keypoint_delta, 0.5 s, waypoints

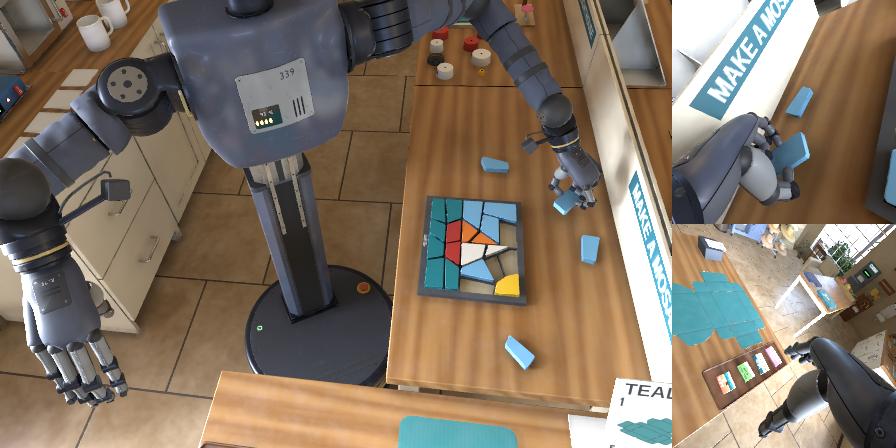R -337 573 299, 0 100 0, 37 0 -93, 96, tips 15 -12 123, 21 106 124, 4 106 125, -13 107 122, -28 104 102. L 455 943 816, -1 100 -1, -64 0 77, 19, tips 17 -23 107, 17 -69 108, 7 -44 64, -10 -41 57, -21 -41 52. Base. Camera 978, -7 76 64, 100 9 0

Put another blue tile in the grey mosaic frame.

R500500500 L473500487514500490473499502t500494497i501507498m500499499r499498498l500499499 B500500500
